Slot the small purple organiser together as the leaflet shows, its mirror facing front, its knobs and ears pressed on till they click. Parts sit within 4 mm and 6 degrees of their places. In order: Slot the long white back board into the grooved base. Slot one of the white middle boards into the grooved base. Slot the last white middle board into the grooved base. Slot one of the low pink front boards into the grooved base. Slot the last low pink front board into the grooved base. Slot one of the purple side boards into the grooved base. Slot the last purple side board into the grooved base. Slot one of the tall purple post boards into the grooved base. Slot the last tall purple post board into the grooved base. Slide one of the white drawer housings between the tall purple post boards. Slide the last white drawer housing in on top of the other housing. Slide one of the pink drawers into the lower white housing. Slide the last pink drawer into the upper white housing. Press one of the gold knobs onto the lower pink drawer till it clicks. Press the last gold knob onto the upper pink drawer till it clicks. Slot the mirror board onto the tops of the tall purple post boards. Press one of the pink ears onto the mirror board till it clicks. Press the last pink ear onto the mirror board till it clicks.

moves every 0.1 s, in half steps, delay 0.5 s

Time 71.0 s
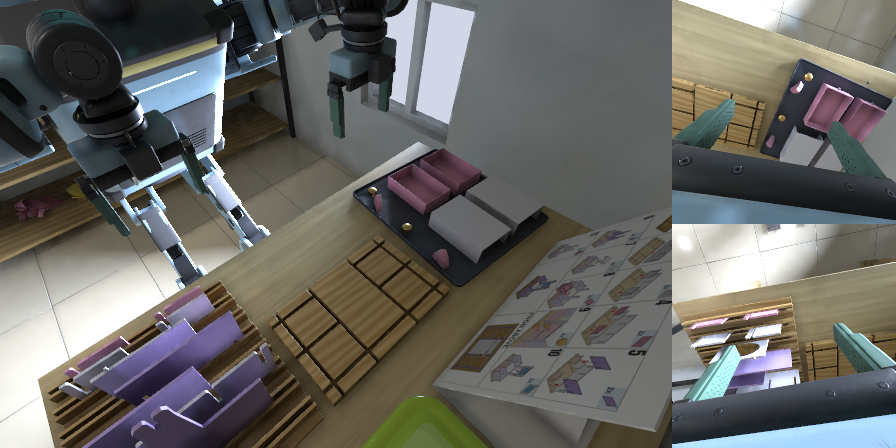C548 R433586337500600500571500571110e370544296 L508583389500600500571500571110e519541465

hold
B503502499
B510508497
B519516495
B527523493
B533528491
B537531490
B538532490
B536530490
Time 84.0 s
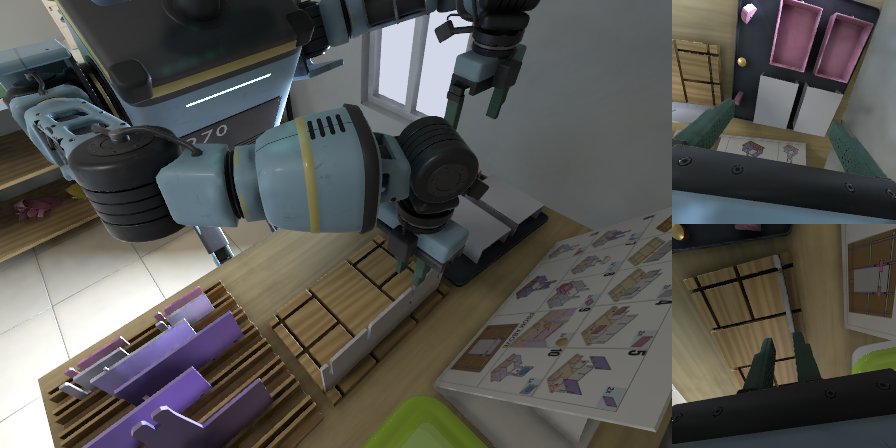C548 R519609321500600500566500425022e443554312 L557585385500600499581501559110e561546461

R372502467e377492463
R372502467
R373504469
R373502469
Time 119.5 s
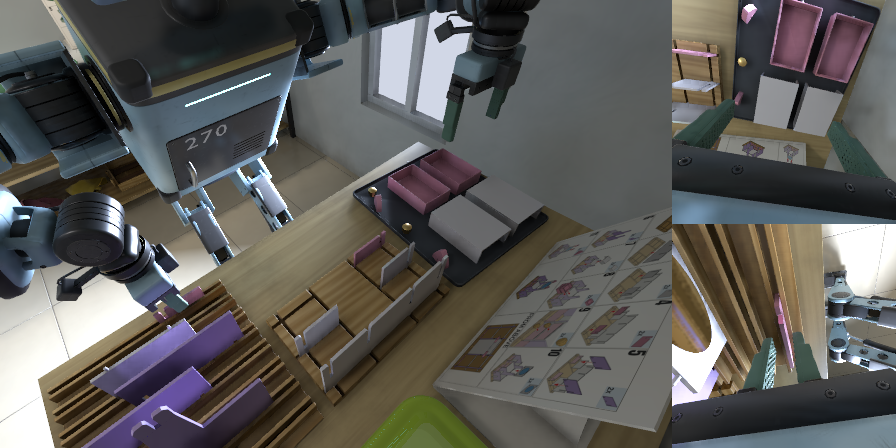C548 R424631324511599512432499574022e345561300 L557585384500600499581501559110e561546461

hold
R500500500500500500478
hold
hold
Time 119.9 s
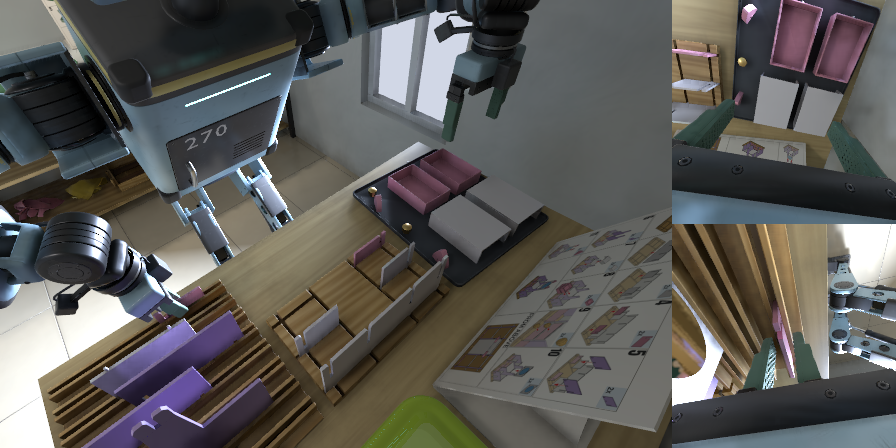C548 R424634324518597517434499575022e340563302 L557585385500600499581501559110e561546461

hold
hold
hold
R503476500
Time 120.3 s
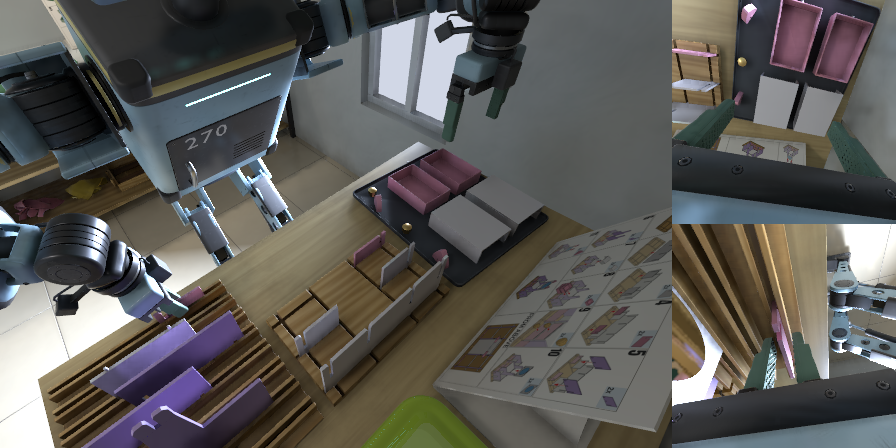C548 R424634324518597517434499575006e340563302 L557585385500600499581500559110e561546461

R510454500
R536456498
R569472495e580464459
R600488496e618454447
R622498495
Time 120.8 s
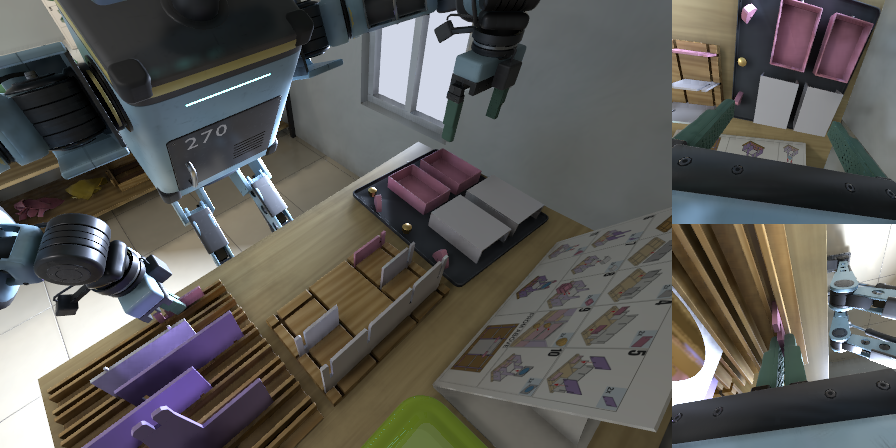C548 R424634324518597517434499575004e340563302 L557585385500600499581500559110e561546461

R633502497
R630502496499500498500
R620500496e620486492
R603502497
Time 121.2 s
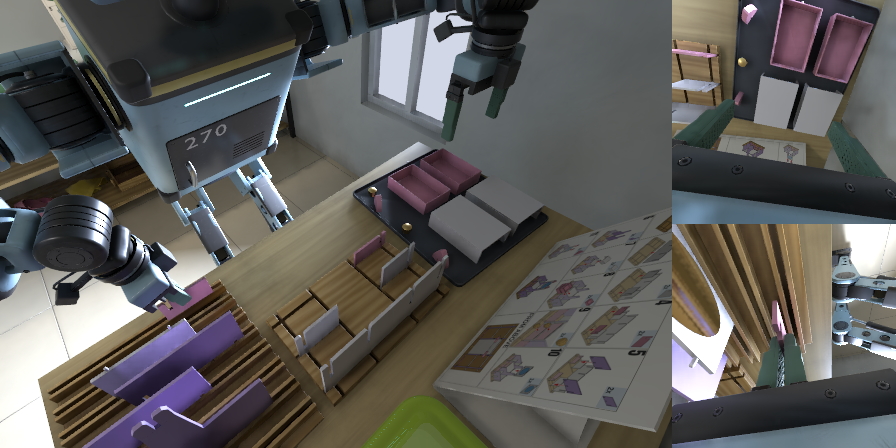C548 R434626324518597516434499575004e355556295 L557585385500600499581500559110e561545461

R570510497
R539516498
R515514496
R503506498
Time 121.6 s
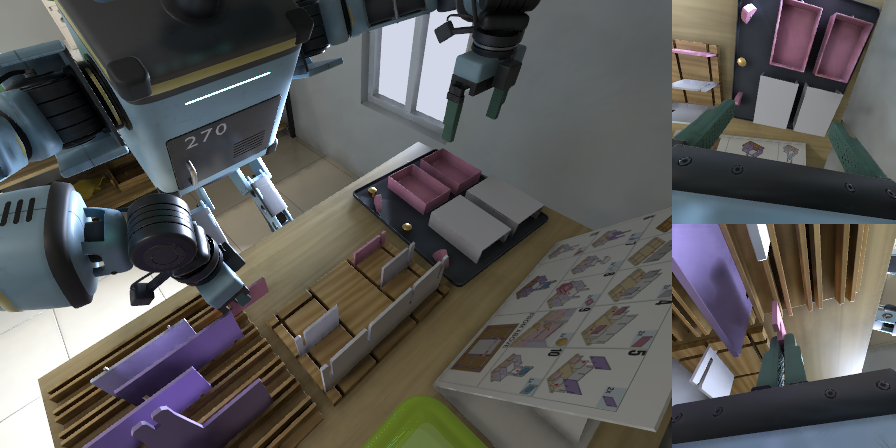C548 R462626322517597516434499575004e385552290 L557585384500600499581500559110e561546461

hold
hold
R498502501
R500506503
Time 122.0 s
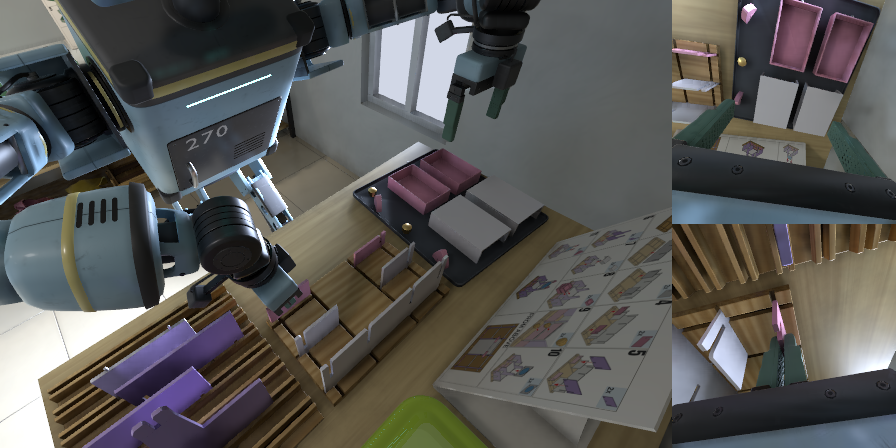C548 R475628322518597516434500575004e396553290 L557585384500600499581500559110e561546461

R501508502
R501510502
R500512500
R500512500
R500512500
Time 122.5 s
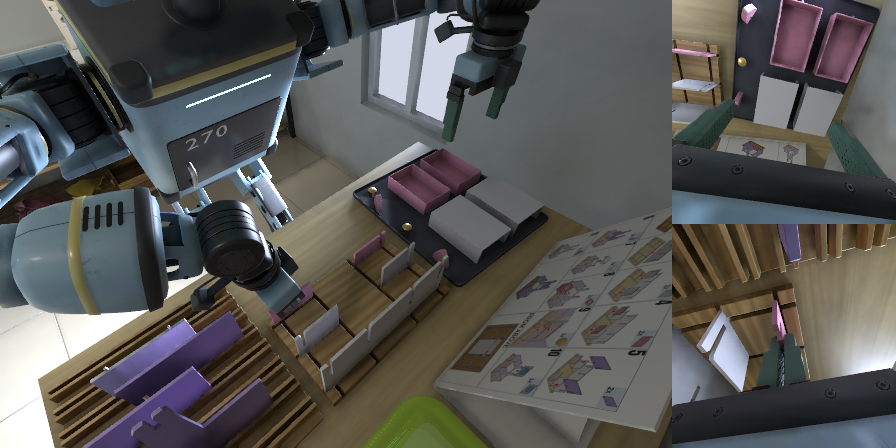C548 R475629322518597516434500575004e396553290 L557585385500600499581500559110e561546461

R500512500
R500510500
hold
hold
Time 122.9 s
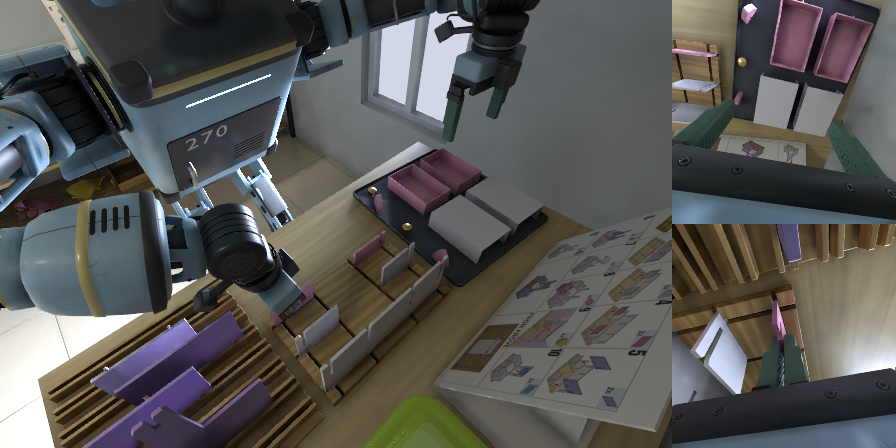C548 R475631322518597516434500575004e396554290 L557585385500600499581500559110e561546461

R500500500500500500510
R500500500500498500508
hold
hold
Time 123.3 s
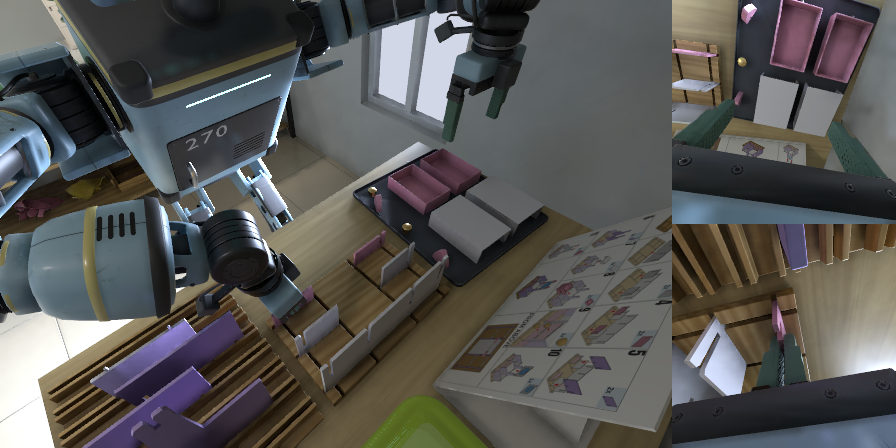C548 R475633322518597516434500575004e397555290 L557585385500600499581500559110e561546461

hold
hold
R500478500500500500510
R497452500
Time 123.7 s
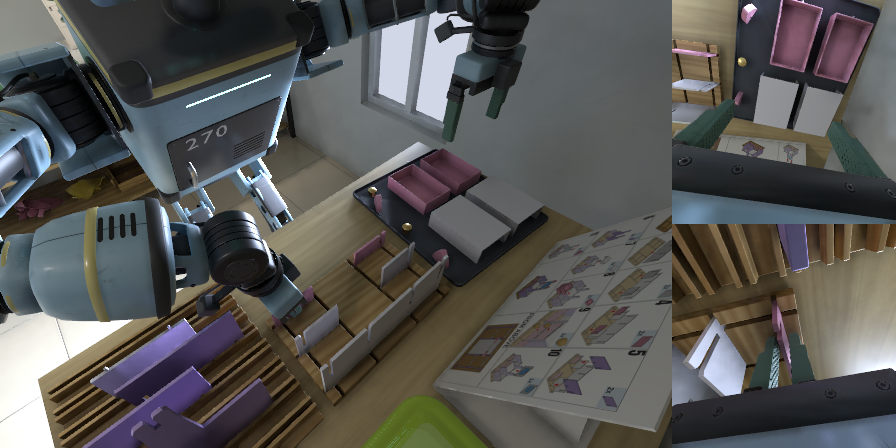C548 R475633322518597516433500574012e397555290 L557585385500600499581500559110e561546461

R492424493e478458504
R478412484497500502500
R452426466493502508500
R426454449491500512500
R409478436488500514500
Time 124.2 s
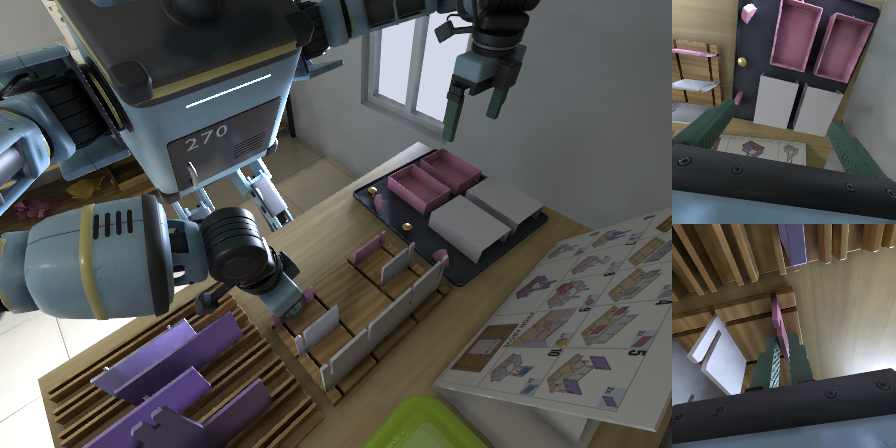C548 R475629322518597516433500574022e396553290 L557585384500600499581501559110e561546461

R399490431487500515500
R402496431487500515500e420500511
R409496436488500514500e427502513
R432498454490500510500e448504512
